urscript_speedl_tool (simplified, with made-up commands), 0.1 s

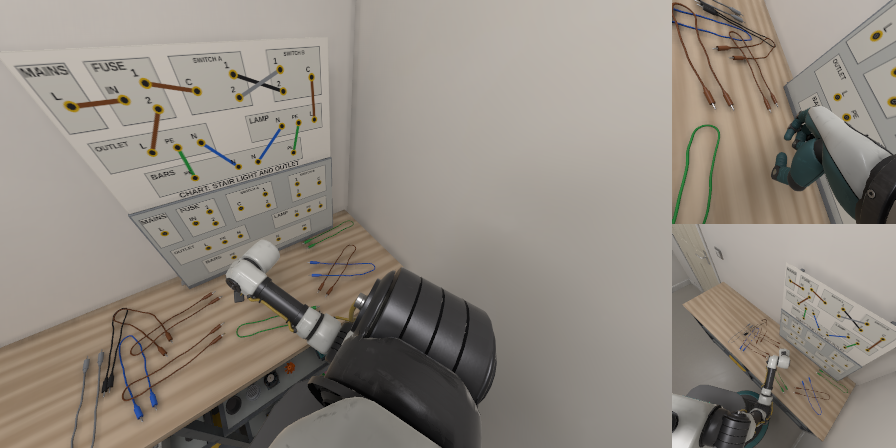R -292 647 398, 2 99 12, -97 -1 25, 11, tips 17 28 106, 18 66 108, 6 44 75, -10 40 66, -21 39 60. Base. Head -60 43. Camera 750, 0 68 73, 100 0 0

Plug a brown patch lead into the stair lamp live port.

speedl(in_tool([0.008, 0.003, -0.003, 0.00, 0.00, 0.00]), a=5)
rq_move(226)
set_thumb([0.000, 0.000, 0.000])
set_index([0.000, 0.000, 0.000])
set_middle([0.000, 0.000, 0.000])
set_ring([0.000, 0.000, 0.000])
set_little([0.000, 0.000, 0.000])
set_base([-0.041, -0.071, -0.07])
set_head([0.00, 0.00])
